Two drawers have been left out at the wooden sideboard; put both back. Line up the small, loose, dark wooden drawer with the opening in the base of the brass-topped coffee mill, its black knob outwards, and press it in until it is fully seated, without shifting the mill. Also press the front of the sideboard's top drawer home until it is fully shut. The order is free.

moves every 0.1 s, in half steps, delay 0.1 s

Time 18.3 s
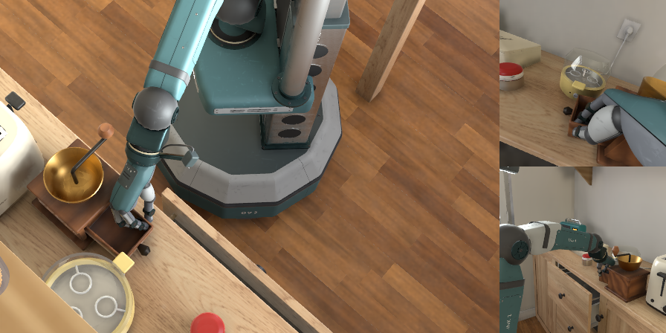C569 R475877362526592472425501433000t515540624i522554625m505557625e511813480

Rt502506498i499497499m500497499
R500498500t500501500i500499500m500499500
R500496500t500498500i500502500m500502500
R500492500t500496500i500504500m500504500
R506474494501496501500t500490500i500510500m500510500
R511458486503490506500t500490500m500507500
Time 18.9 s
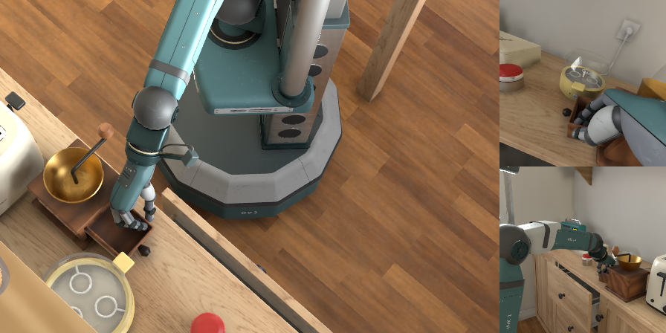C569 R475875362526592473426501433006t515537625i522557625m505560626e511813480

R514462474507476516500t500493500i500506500m500503500
R515478465510462527500
R517494460512454534500
R517498460512452534500
R517500463512452534500
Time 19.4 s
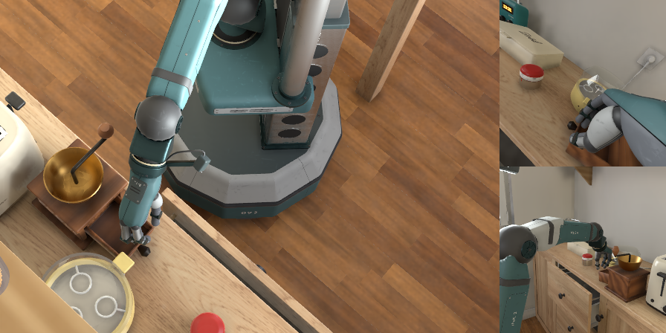C569 R478869355514598486448495415020t515529625i522564625m505564626e510815474

R518502465512450534500
R520504466510450535500
R520504466509452534500
R520504469509452534500
R518506470509452534500
